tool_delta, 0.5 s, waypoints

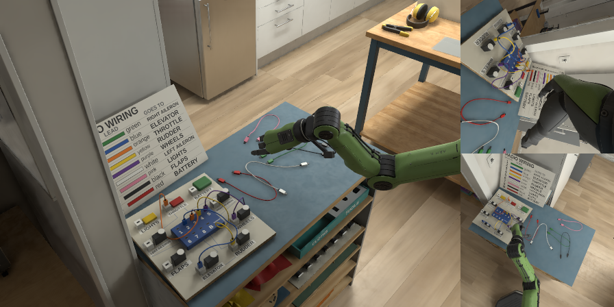R 82 828 969, -22 71 67, -94 2 -33, 61, tips 15 -5 125, 15 98 125, 6 43 74, -10 41 66. Base. Camera 1941, -3 66 75, 100 4 0

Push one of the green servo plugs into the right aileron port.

R503476568514517530468t501521482i501475483m500500500r500500499 B500500500
